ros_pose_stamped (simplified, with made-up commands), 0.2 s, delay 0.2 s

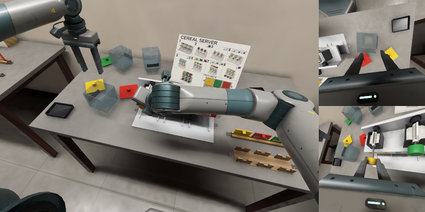R 531 190 165, 49 45 -75, 2 -86 -50, 34. L 620 451 233, 0 0 -100, -1 100 0, 66. Base. Camera 132 22 640, 64 16 -75, 24 -97 0
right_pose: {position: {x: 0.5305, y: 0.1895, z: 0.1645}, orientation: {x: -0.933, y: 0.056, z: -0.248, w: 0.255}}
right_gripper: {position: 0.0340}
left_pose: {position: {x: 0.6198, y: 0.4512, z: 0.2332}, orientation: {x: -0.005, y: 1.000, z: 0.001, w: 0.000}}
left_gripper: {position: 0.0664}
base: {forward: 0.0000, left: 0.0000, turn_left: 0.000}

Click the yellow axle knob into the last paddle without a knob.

right_pose: {position: {x: 0.5649, y: 0.1890, z: 0.1649}, orientation: {x: -0.932, y: 0.056, z: -0.250, w: 0.256}}
right_gripper: {position: 0.0005}
left_pose: {position: {x: 0.6198, y: 0.4514, z: 0.2332}, orientation: {x: -0.006, y: 1.000, z: 0.001, w: 0.000}}
